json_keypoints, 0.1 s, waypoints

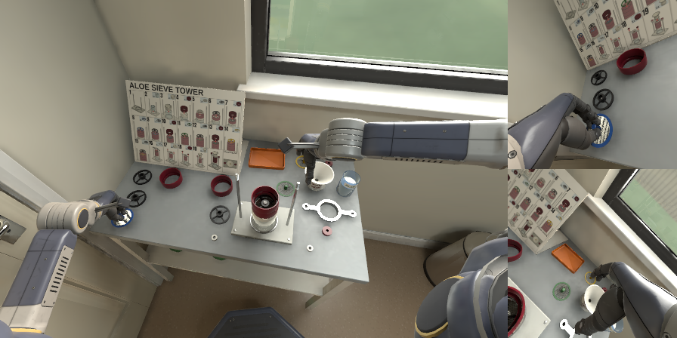R 498 -187 189, 0 0 -100, 100 -5 0, 88, tips 15 -5 124, 24 98 125, 7 98 125, -10 41 65, -21 39 59. L 467 381 43, 0 0 -100, -97 -25 0, 3, tips 16 -37 124, 23 -54 126, 6 -56 125, -9 -40 61, -21 -40 56. Base. Head -5 52. Camera 109 -7 683, 62 -6 -79, -9 -100 0
{"right": {"points": [498.2, -187.6, 309.4, 443.9, -184.5, 189.6, 551.5, -189.5, 189.2], "thumb": [14.8, -4.5, 124.3], "index": [23.8, 98.1, 125.4], "middle": [6.5, 98.2, 125.0], "ring": [-9.7, 41.1, 64.7], "little": [-21.3, 39.1, 58.9]}, "left": {"points": [467.2, 381.1, 163.1, 456.1, 378.2, 43.1, 478.8, 384.0, 43.1], "thumb": [15.5, -36.7, 124.3], "index": [23.5, -54.0, 125.7], "middle": [5.9, -56.3, 125.1], "ring": [-9.5, -40.2, 61.1], "little": [-21.1, -40.1, 55.5]}, "base": [0.0, 0.0, 0.000], "head": [-0.089, 0.900]}

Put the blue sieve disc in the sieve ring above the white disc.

{"right": {"points": [502.5, -223.0, 303.4, 448.8, -222.0, 183.2, 557.2, -222.9, 183.7], "index": [23.7, 98.1, 125.5], "middle": [6.4, 97.9, 125.2], "ring": [-9.7, 40.1, 65.9], "little": [-21.1, 39.1, 59.0]}, "left": {"points": [453.8, 335.6, 210.6, 444.5, 333.0, 90.6, 463.8, 338.1, 90.6], "thumb": [16.1, -43.5, 122.0], "index": [22.6, -50.1, 124.4], "middle": [5.7, -52.7, 123.7], "ring": [-9.5, -40.7, 57.8], "little": [-21.1, -40.7, 53.2]}, "base": [-0.1, 0.0, 0.000], "head": [-0.083, 0.901]}
